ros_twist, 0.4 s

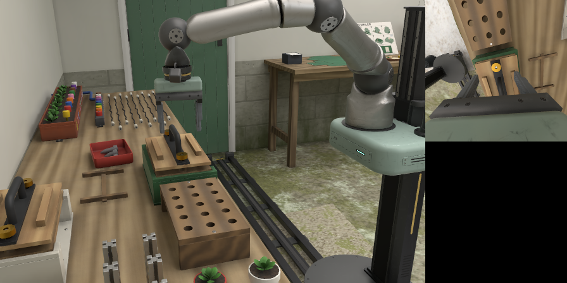R 682 136 189, 0 0 -100, 99 -15 0, 80. Camera 849 1090 486, -24 -91 -33, -96 26 -3

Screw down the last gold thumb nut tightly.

twist: {linear: {x: 0.000, y: -0.001, z: 0.084}, angular: {x: 0.00, y: -0.01, z: 1.11}}
gripper: {position: 0.080}
